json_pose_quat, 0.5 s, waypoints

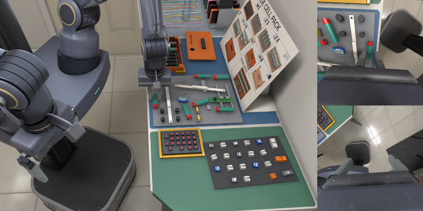R 327 -263 277, 0 0 -100, 0 -100 0, 110. L 364 153 49, 0 0 -100, -92 -40 0, 25. Base. Camera 629 -432 777, -25 58 -77, 92 40 1
{"right": {"position": [0.327, -0.263, 0.277], "rotation": [0.000, 1.000, 0.000, -0.001], "gripper": 0.110}, "left": {"position": [0.364, 0.153, 0.049], "rotation": [0.002, -0.837, 0.547, 0.002], "gripper": 0.025}, "base": [0.000, 0.000, 0.000]}

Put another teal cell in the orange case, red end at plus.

{"left": {"position": [0.366, 0.154, 0.025], "rotation": [0.001, -0.839, 0.544, 0.001]}}
